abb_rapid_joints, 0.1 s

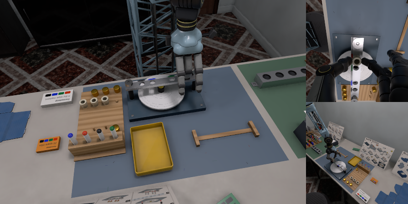R joints 3 31 -13 134 27 16 -29, 510 -121 121, 3 -1 -100, 98 -19 3, 23, tips 0 -25 175, 30 95 176, 0 22 178, -30 95 177. Torso joints 603. Base. Camera 1010 -391 620, -62 18 -77, 34 94 -6
MoveAbsJ [3.2,30.7,-13.5,133.8,26.6,15.9,-29.3], vmax, fine, tool0;
g_MoveTo 23.2;
Set_thumb [0.0,-24.7,175.3];
Set_index [30.3,95.0,176.1];
Set_middle [0.0,21.8,177.6];
Set_ring [-30.3,94.6,176.6];
Set_torso [603.4];
Set_base [0.0,0.0,0.0];

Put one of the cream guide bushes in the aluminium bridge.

MoveAbsJ [3.7,31.2,-12.9,133.8,26.9,15.3,-29.6], vmax, fine, tool0;
g_MoveTo 8.6;
Set_thumb [0.0,-16.9,172.8];
Set_index [30.3,94.6,176.3];
Set_middle [0.0,9.4,173.0];
Set_ring [-30.3,94.2,176.7];
